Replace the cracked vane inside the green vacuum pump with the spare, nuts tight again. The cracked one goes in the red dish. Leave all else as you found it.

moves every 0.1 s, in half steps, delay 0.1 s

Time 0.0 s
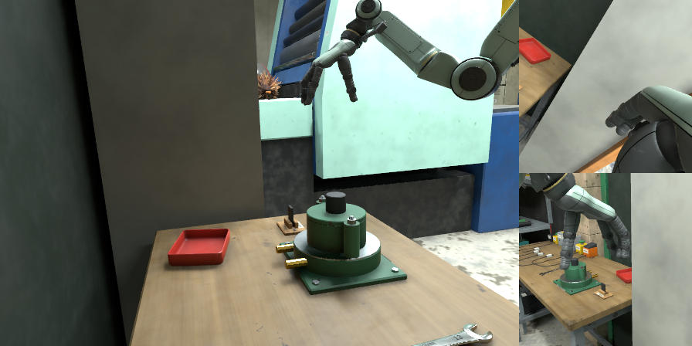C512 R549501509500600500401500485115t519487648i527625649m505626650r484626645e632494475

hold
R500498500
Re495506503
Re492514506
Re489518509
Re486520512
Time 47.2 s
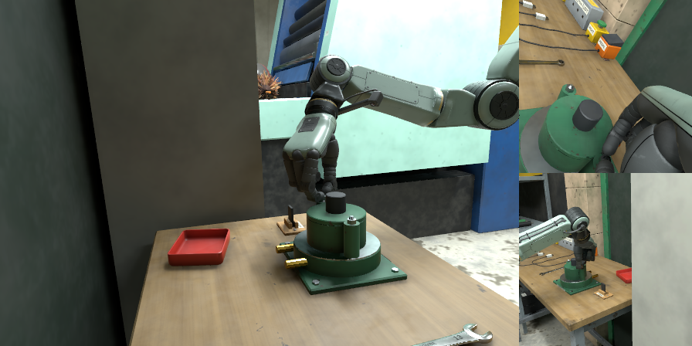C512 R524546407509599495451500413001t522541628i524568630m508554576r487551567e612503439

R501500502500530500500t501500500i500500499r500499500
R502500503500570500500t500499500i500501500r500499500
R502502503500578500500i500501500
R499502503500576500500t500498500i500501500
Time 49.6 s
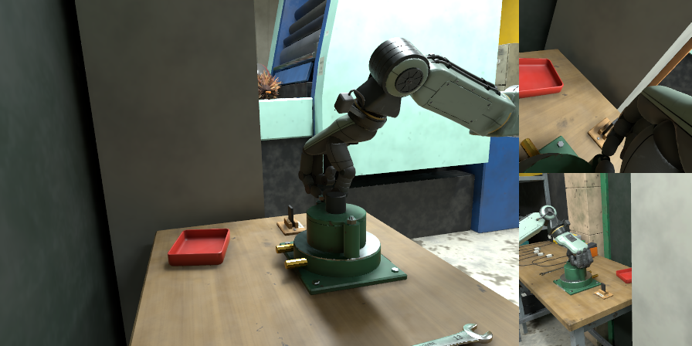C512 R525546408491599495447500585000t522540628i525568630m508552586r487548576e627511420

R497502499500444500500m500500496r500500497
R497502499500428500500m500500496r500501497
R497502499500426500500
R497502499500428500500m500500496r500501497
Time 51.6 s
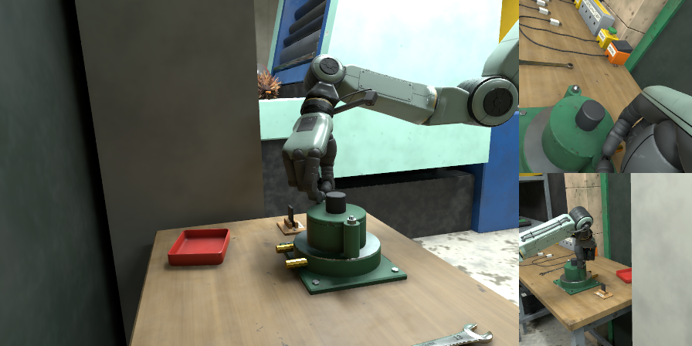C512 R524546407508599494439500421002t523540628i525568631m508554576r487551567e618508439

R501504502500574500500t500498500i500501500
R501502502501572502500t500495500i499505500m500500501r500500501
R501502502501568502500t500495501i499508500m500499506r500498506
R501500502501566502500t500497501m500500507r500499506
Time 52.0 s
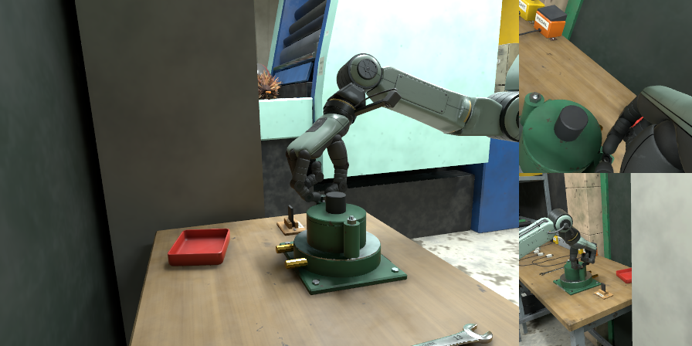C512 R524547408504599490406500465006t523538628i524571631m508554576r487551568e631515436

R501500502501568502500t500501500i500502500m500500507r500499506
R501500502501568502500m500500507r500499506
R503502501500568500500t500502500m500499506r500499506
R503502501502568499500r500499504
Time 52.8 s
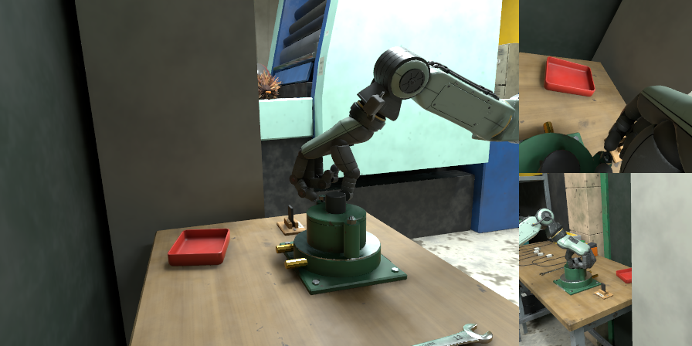C512 R525547408493599492423500563008t522537629i524575631m508552589r487549579e633515425

R501498497501540502500i501495500
R500498500502512499500i501495500
R501498502i500495500
Rt500502499i500499499
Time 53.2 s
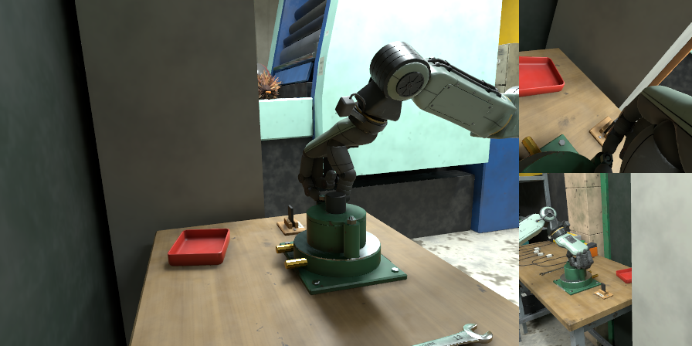C512 R525547408491599494447500585006t522536629i525569631m508552589r487548579e628511420

Rt500505498i500498497m500500498r500500498
R499502498500480500500t500507497i501495496m500500496r500500496
R497500499500448500500t500504499i501496498
R498498501500430500500t501503500i501495499m500500496r500500496
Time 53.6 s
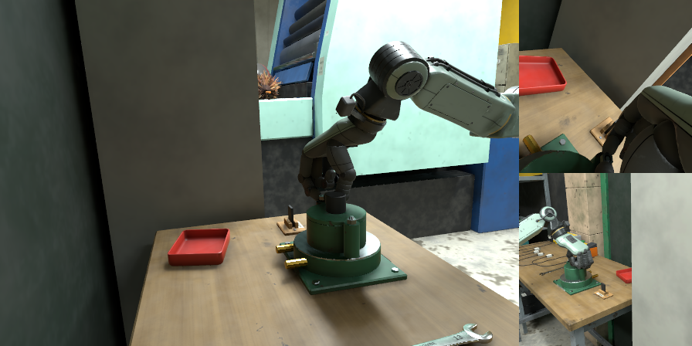C512 R525548408492599493437500577001t522540627i525568630m508552586r487549576e631513423

R498498501500428500500t501503500m500500496r500500497
R498500501498432501500t501504499i501494498m500500496r500500497
R497502499498434501500m500500496r500501497
R499500498498434501500t500505498m500500496r500501497
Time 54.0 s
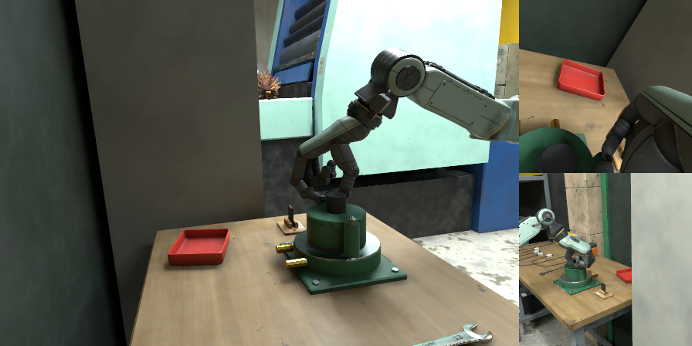C512 R525547408496600491408500540001t523539628i525567631m508552582r487549573e635516428

R500500500498434501500m500500496r500501497
R498502501498434501500
R499502498500434500500m500501498r500501498
R499500498500436500500
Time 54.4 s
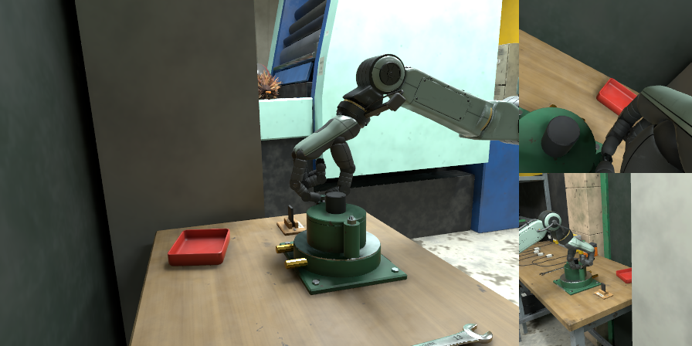C512 R524547408501600490401500483001t522540628i525567631m508553577r487550569e633516434

R499500498499434498500
R499500498499432498500t501505499m500501499r500501499
R499500498497432499500
R500500500497454499500
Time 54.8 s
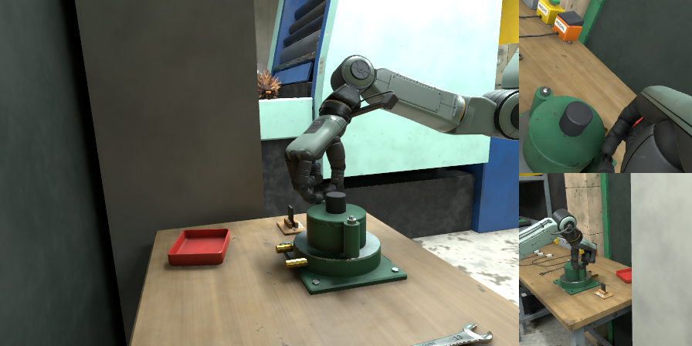C512 R524547407506600493422500437002t522540628i525567631m508554576r487551568e623511438

R500498500
R500494500
R501492502502500499500
R501490502
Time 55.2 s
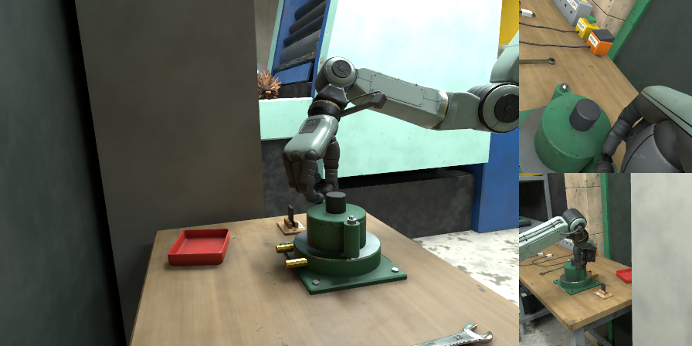C512 R524546408507599493432500427002t522540628i525567631m508554576r487551567e620509439

R500486500
R500480500
R500476500
R500484500
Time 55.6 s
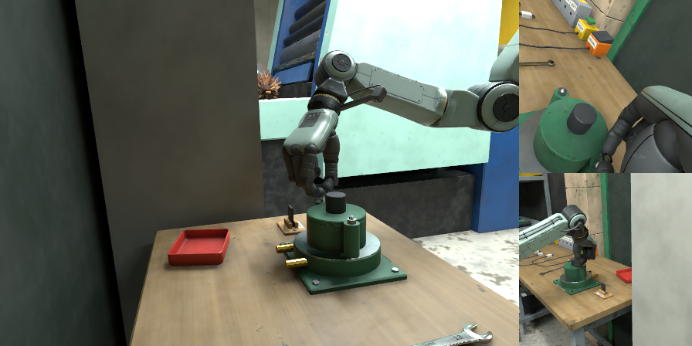C512 R524544408507600493432500427002t522540629i525567631m508554576r487551567e620509439

hold
R500498500
hold
hold
hold
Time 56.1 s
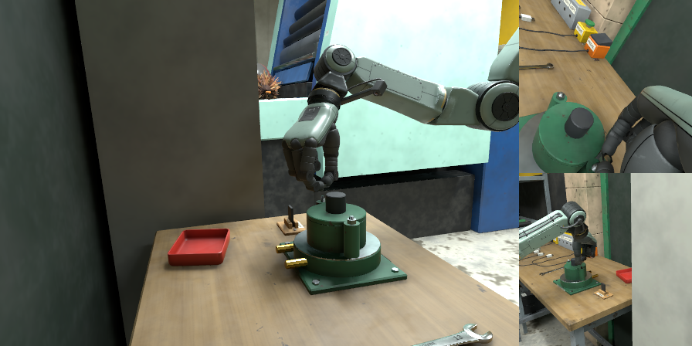C512 R524541408507599493432500427002t522540629i525567631m508554576r487551567e619509439

R515494505500496500500
R534488511501492502500t502506498i501494497
R558490522501488502500
R578500528502484503500
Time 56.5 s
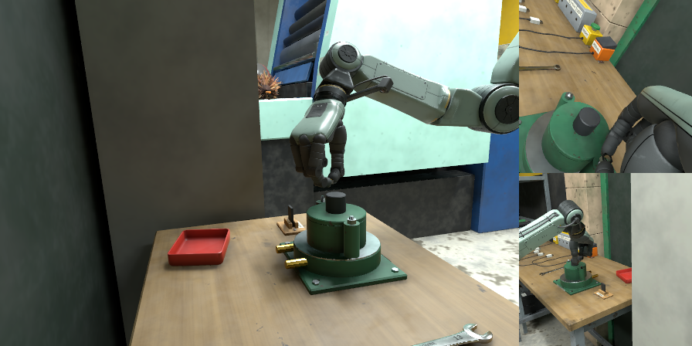C512 R531540410507600494436500423002t522540629i525567631m508554576r487551567e624512440

R589512530502478503500
R592524530502472503500
R581548528503470505500
R566572524503472505500
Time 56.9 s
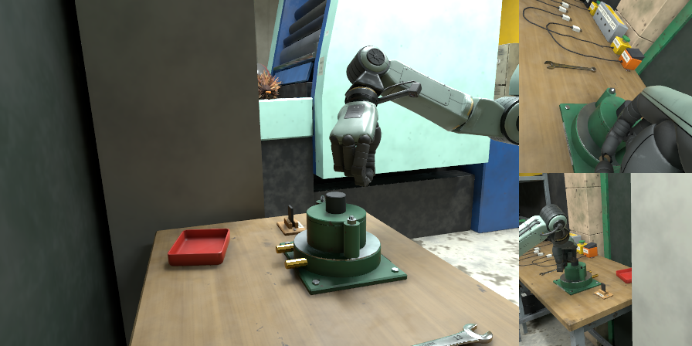C512 R550545416502600497452499412002t523540629i525567631m508554576r487551567e639519442

R546588515504476502500
R527590508504480502500
R512574504501484502500
R504554502500490500500
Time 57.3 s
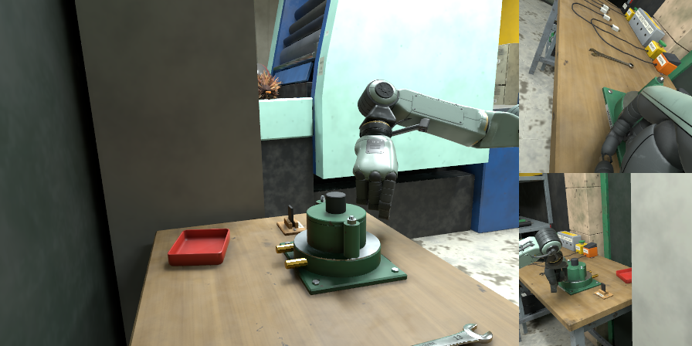C512 R557562419500600500465500406002t523540629i525567631m508554576r487551567e646521442

R501536502
R500524500
R502516499
R502510499501500502500t501504498i501495498
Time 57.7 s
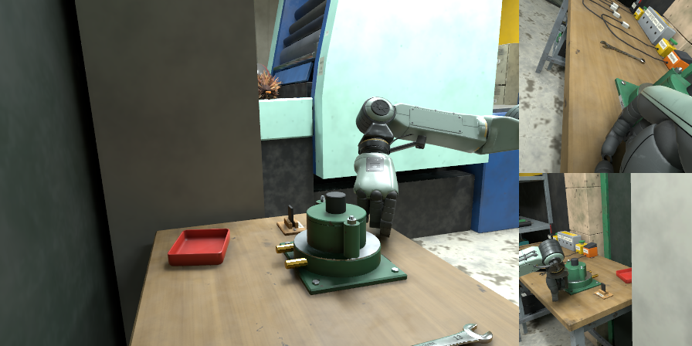C512 R557570419501600499468500405002t523540629i525567631m508554576r487551567e647521442

R500504500t500501499i500498499
Rt500499500i500501500
hold
R500500500t500499500i500501500
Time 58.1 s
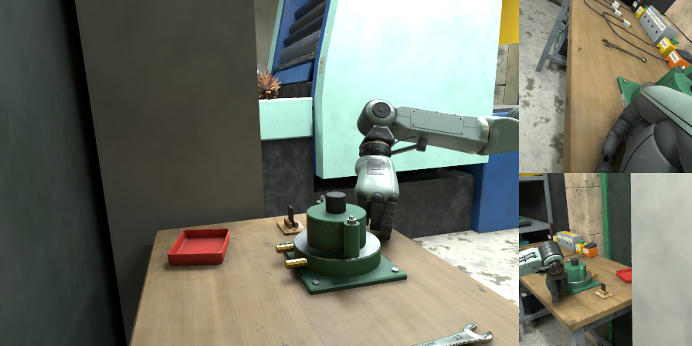C512 R557570419500600500468500405004t522539629i525568631m508554576r487551567e648521442

Ri500501500
Rt500497500i499503500
Rt500494501i499508499m500499504r500499503
Rt500496500i499509499m500498508r500497507
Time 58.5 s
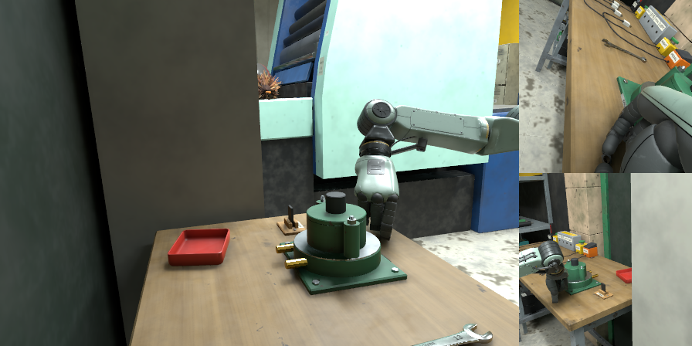C512 R557570419500600500468500405007t522536629i524570631m508554576r487551568e648521442

Rt500499500i499505500m500498509r500497508
Rt500502499m500499508r500498507
Rt500503500i500499500m500500506r500500505
Rr500500504
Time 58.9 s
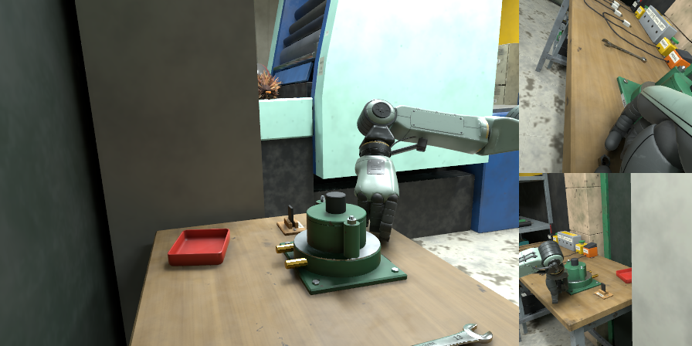C512 R557571419500600500468500405010t522535628i523577631m508552587r487548577e648521442

hold
hold
R500478500500504500500t500499500m500500501
R500456500500510500500t500501499i500497499m499500500r500500499
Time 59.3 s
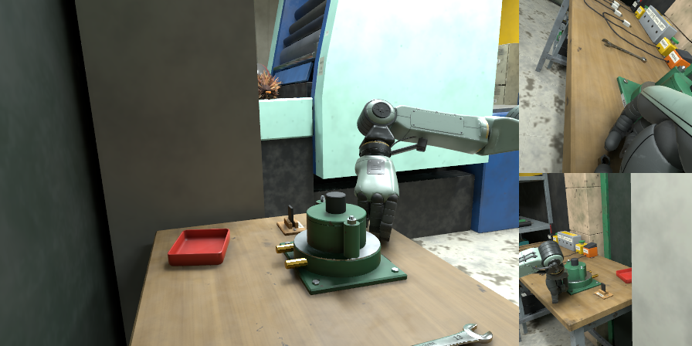C512 R557569419500600500467500406009t522536629i524576631m508552589r487548580e648521442

R498442497501522502500t500500499i500499500m500500501r500501500
R496436493503534501500t500501500i500499500
R494432487503542501500i500501501r500500501
R490434481503548501500
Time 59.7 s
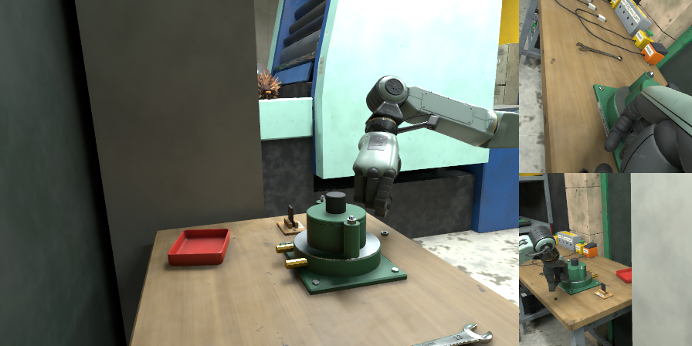C512 R556555417499600502445501416008t522537628i524575631m508552590r487549580e651522441

R482438473503554501500
R477444465504556502500
R474454460504556502500
R470462455504558502500
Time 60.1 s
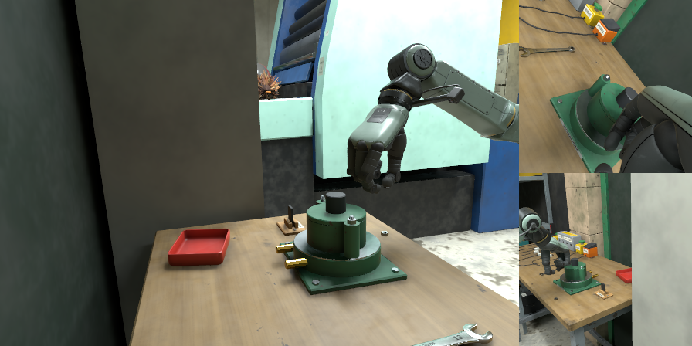C512 R552543412499600504419502442008t522537629i524576631m508552590r487548580e652523438

R469472449504558502500
R465482444504558502500
R461490442504558502500
R460494440504558502500
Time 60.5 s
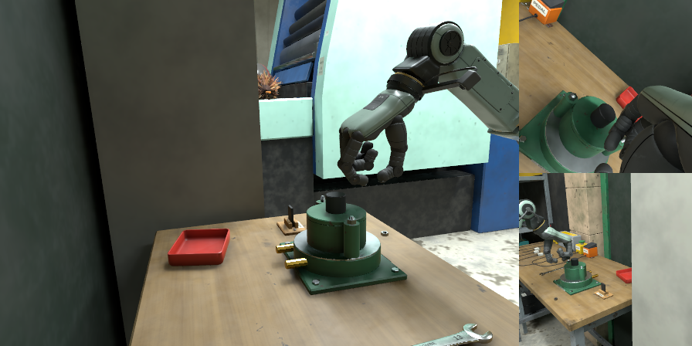C512 R544538399501600507401502489008t522537629i524576631m508552590r487548580e644520428

R463496440504552502500
R465496444504546502500
R466496448504540502500
R469496453501532502500
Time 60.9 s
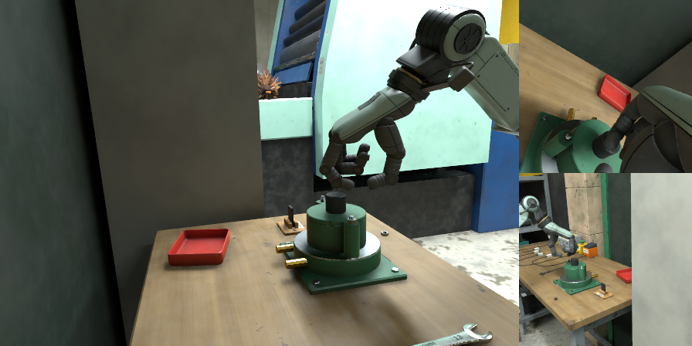C512 R536537388503600509403501522008t522537629i524576631m508552590r487548580e636515419

R475496462501524502500
R481498472501516502500
R490498485
R497500495500502500500
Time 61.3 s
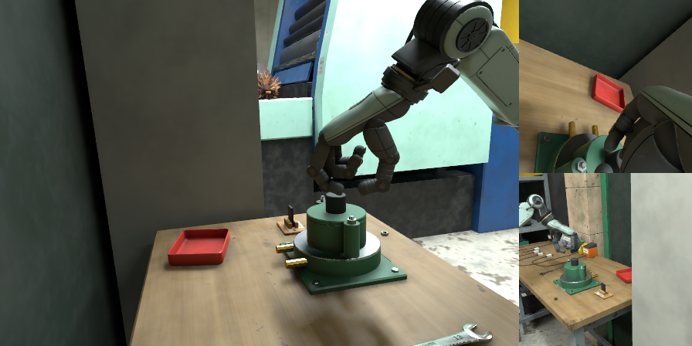C512 R531536380504599510408500538008t522537629i524576631m508552590r487548580e628509410

R500498500
hold
R500504500t500501500i500499500
R499520496
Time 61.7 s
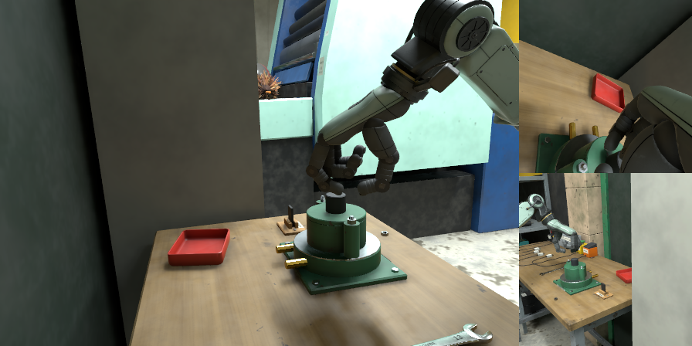C512 R531536380504599510408500539008t522537629i524576631m508552590r487548580e627508409

R498536494
R499542496
R499538498
R500526500
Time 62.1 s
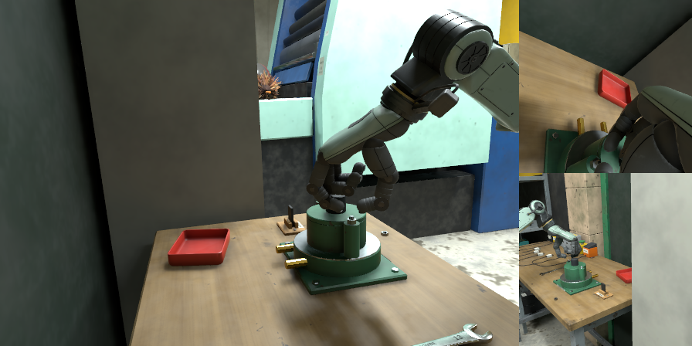C512 R531544379504599510408500539007t522538629i524575631m508552590r487548580e628509410

R500516500i500498500
R500510500t500503500i501494500
hold
Rt500504500i501494500
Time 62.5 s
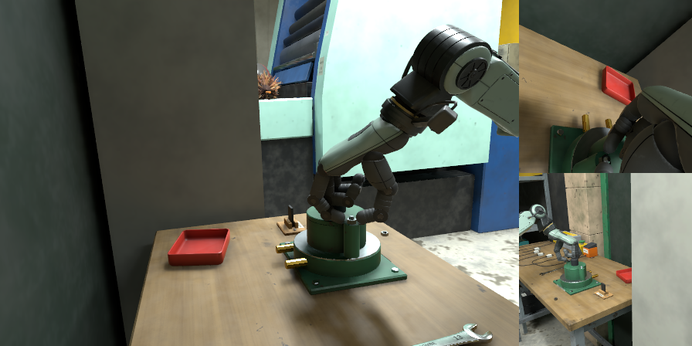C512 R531547379504599510408500539003t522540629i524571631m508552590r487548580e629509410

Rt500498500i500499499
Rt500502498i500496497m500500499r500500499
Rm500500497r500500497
Rt500504498i500496498
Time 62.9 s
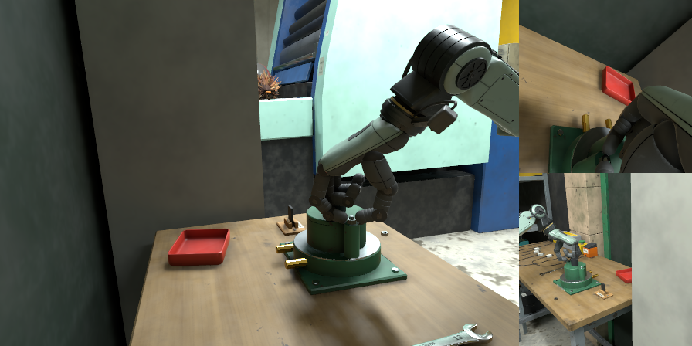C512 R531547379504599510408500539001t522540628i525569630m508552589r487548579e629509410

Rt500503499m500500497r500500497
R500500500500494500500m500500498
R500500500500468500500i501496499m500500498r500501498
R500502500500442500500t501504499i501495498m500500498r500501498
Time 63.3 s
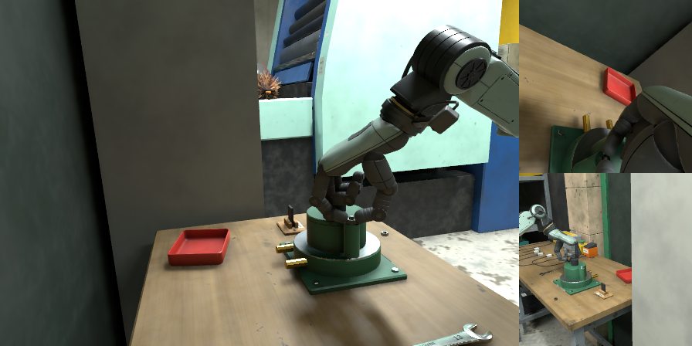C512 R531547379504599510406500534000t522541628i525568630m508552586r487548576e629510411

R500502500498432501500t501505499m500500498
R500502500498430501500t501506498i501494497
R500502500500430500500i501493497m500500498r500500499
R500502500500432500500t500507498i501492497r500500498
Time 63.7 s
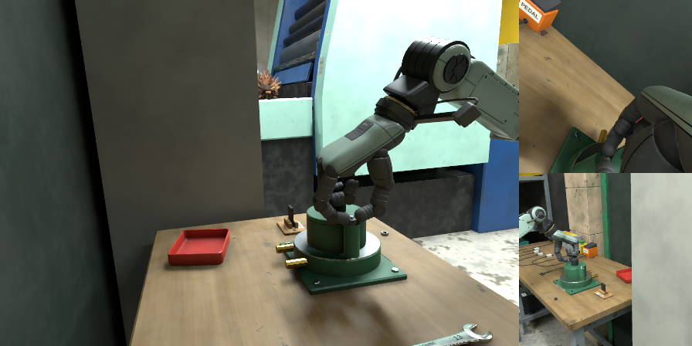C512 R530547379497599511403500476000t523541628i525568630m508552583r487549574e634515420

R500502500500434500500t500508497i501492496
R500502500499432498500
R500504500499432498500t501509496i502491495m500501498
R500504500500432500500
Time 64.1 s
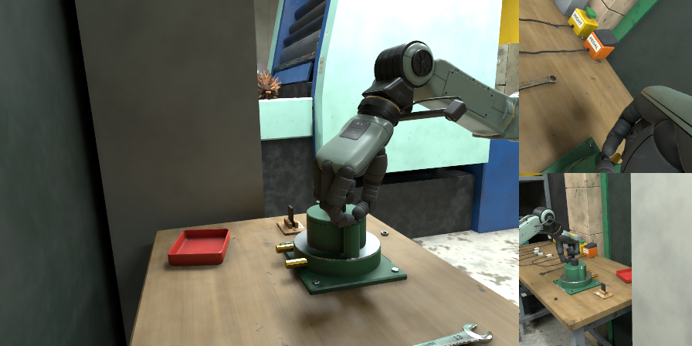C512 R530547378493599508423500436000t522541629i524568631m508552582r487549573e632514424

R500502500500442500500t501507497i501492496r500501499
R500502500499490498500t500502499i500497499m500499501r500500499
R499502503499542498500t500499500i500501500r500500501
R499500503500564500500r500499501
